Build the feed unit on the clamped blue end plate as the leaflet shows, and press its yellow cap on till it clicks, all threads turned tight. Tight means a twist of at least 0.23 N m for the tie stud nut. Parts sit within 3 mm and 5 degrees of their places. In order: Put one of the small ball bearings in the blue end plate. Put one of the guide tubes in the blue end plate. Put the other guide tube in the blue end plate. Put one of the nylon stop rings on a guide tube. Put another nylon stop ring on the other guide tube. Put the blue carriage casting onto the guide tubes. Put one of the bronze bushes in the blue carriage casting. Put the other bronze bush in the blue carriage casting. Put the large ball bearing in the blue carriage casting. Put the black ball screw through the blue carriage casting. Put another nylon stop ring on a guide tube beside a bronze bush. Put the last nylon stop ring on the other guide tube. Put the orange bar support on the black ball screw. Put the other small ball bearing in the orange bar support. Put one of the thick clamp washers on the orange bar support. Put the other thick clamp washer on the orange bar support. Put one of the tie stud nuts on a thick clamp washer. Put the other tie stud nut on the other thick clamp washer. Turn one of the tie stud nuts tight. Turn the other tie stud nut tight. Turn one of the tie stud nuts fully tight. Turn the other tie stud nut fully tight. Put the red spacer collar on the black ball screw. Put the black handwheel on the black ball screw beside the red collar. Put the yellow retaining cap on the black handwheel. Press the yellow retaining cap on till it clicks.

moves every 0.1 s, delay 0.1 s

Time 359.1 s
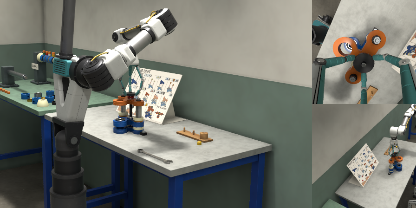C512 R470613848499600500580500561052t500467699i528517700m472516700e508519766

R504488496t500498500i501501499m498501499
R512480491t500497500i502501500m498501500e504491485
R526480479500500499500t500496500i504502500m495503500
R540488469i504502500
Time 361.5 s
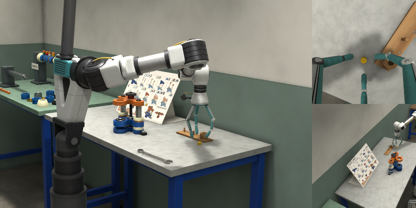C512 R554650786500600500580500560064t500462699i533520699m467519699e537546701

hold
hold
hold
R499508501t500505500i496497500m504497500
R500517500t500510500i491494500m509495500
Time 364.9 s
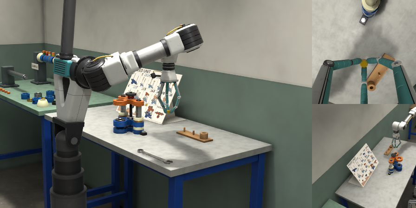C512 R518628812501600500580500560014t500486699i512507699m489507699e533533725

R450466536
R451466536e481481537
R451467536e478480537
R450467536e475481539
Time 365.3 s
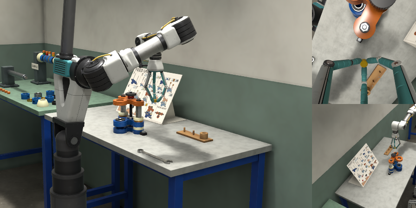C512 R500615826501600500580500560014t500486699i512507699m489507699e527526739

R449470536e474484540
R448472537e472487541
R450480536e472491541
R453488534e474496539
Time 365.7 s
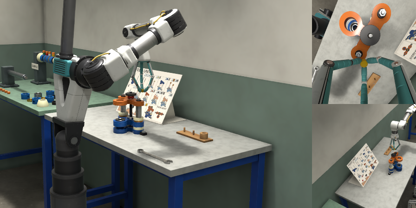C512 R483605838501600499580500560014t500486699i512507699m489507699e517519753

R462498527m512491495e480500531
R473503519e486502522
R485505510
hold
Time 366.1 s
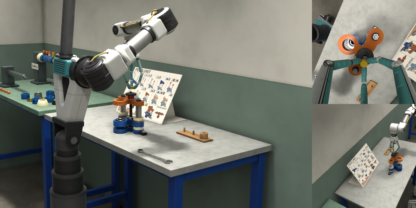C512 R471605847501600499580500560014t500486699i512507699m489507699e509518764

R497500501501499500500
hold
hold
R499499500500500500500
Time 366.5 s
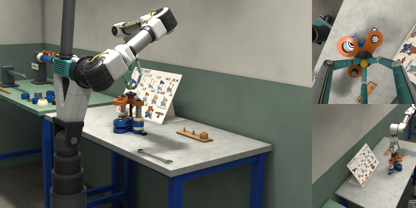C512 R470605847500600500580500561014t500486699i512507699m489507699e509518765

R499501501
R498505501
R498509502
R498511501
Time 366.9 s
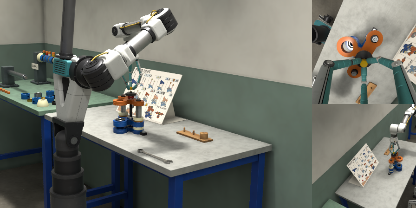C512 R470606848500600500580500560014t500486699i512507699m489507699e509519765

R498510501
hold
hold
hold
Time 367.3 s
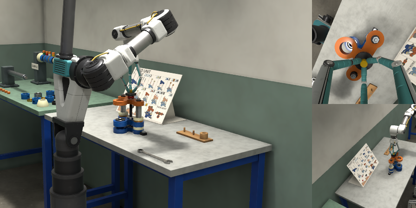C512 R470609848500600500580500560014t500486699i512507699m489507699e509520766

hold
R499500500t500505499i493495498m507495498
Rt500501500i499500500m501500500
Rt500499500i501500500m499501500
R499498500t500499500i501501500m499501500
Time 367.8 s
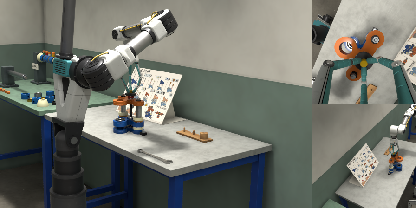C512 R470609848500600500580500560016t500485699i513507699m488507699e509520766

R499493500t500498499i502501499m498501499
R499488500t500498500i502501500m498501500
R499486499t500497500i503501500m497501500
R499488499t500497500i503501500m497502500
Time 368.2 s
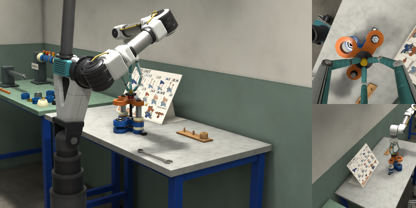C512 R471607848500600500580500560021t500483699i515509699m486509699e509520766

R499492499t500497500i502501500m497502500
Ri502501500
R498498500
Ri501501501
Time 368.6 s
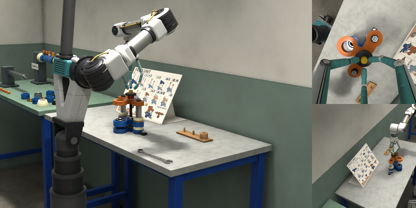C512 R471605847500600500580500560028t500480699i518510699m482510699e509519765

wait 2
Rt500504501i495498500m503498501
Ri495497500
Rt500505500i495497500m504498500
Rt500506500i495497500m505497500
Rt500506500i495497500m505497500
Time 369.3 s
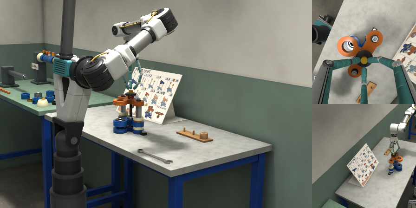C512 R471605847500600500580500560020t500484700i514508700m485509700e509519765

Rt500505500i495497500m504497500
Rt500506500i495497500m505497500
Rt500506500i495497500m505497500
Rt500506500i495497500m505497500
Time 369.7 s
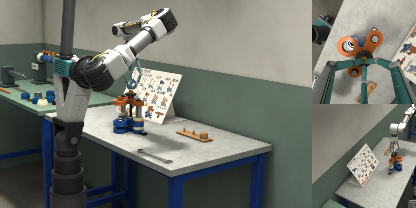C512 R471605847500600500580500560005t500491700i507504700m491505700e509519765

Rm505497500
R499501500t500506498i493496497m507496497
R499505501t500507498i492495497m507496497
R499508500
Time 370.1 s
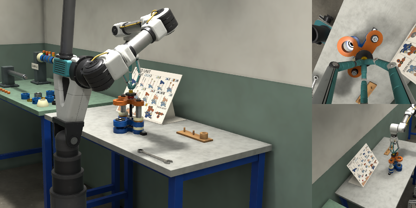C512 R471605847500600500580500560000t500495700i505503700m495503700e509519765

R498510500t500507498i492495497m507496497
R498511500t500509497i490493496m510494496
R498514500t500515494i482489492m517490492
R499515501t500519492i477486489m523486489
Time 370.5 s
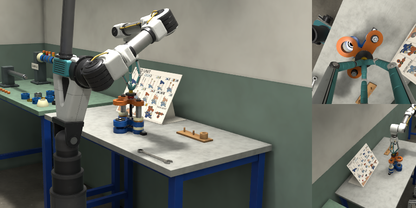C512 R470606847500600501580499560000t500496700i504504700m495503700e509519765

Rt500518492
R499514500i478486489
hold
Rm522487490
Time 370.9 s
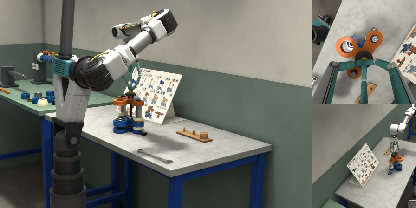C512 R471606847500600501580499560000t500496699i504503699m495503699e509520766

hold
R498513500
R498507500
R498501500e498498501
R499497500e498496499
R498494500
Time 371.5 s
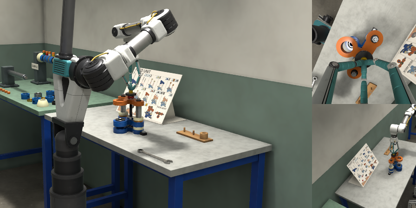C512 R471606847500600500580500560000t500496699i503503699m495503699e509520766

R498493500
Rm522487489
R499497499
hold
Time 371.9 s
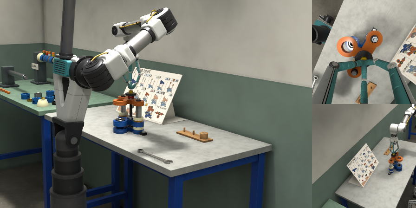C512 R470605848500600500580500560000t500497699i504503699m495503700e508519765

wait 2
Rt500514494i481488491m519489491
Rt500501498i495496496m505497496
Rt500486500i510505499m491506499
Rt500482500i515509500m486509500
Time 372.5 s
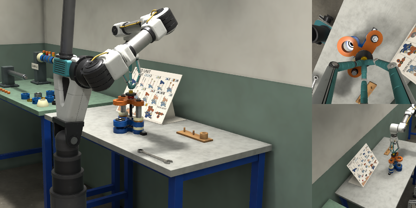C512 R471605847500600500580500560000t500496699i504503699m495503699e509518765

Rt500485501
hold
Ri502501500
Rm499500500
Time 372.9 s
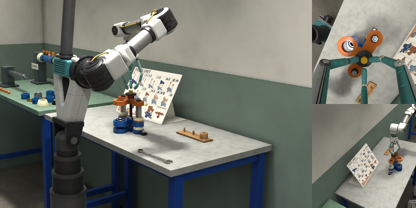C512 R471605847500600500580500560031t500478699i519512699m482512699e509518765

R498502500
R498507500t500501500i500499500m500499500
R498511500
R499511500
R499508501
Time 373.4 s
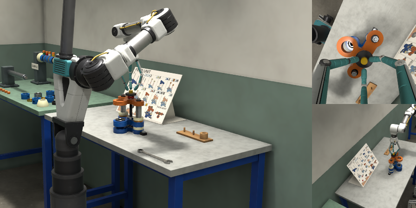C512 R471607847500600500580500560031t500478699i519511699m481511699e509519765

hold
hold
R498500500
hold
hold
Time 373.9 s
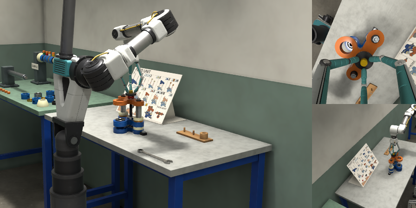C512 R471609847500600500580500560030t500479699i519511699m481511699e509520766

Rt500502500i498499500m502499500
Rt500508500i493496500m507496500
Rt500501500i499499500m502499500
Rt500505499i493496498m508496498
Rt500503500i497498500m503498500
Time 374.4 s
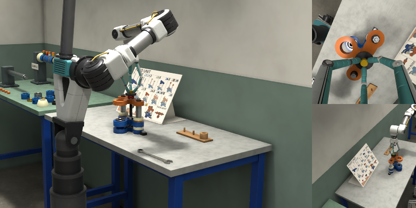C512 R471609847500600500580500560022t500483699i515509699m486508699e509520766

hold
Rt500501499i498499499m502499499
Rt500506497i491495496m509495496
Rt500511495i485491493m515491493
Rt500512496i484491494m515491494
hold
R498497500t500510497
R499496500
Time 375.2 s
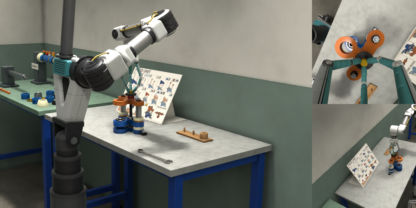C512 R471609847500600500580500560015t500486698i512508698m489507698e509520766

hold
hold
hold
R498497501
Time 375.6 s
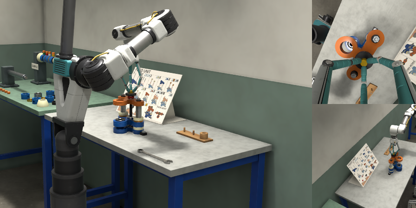C512 R471609847500600500580500560015t500486698i512508699m489506698e509520766

hold
hold
Ri485490494m515493494
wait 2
R498499500
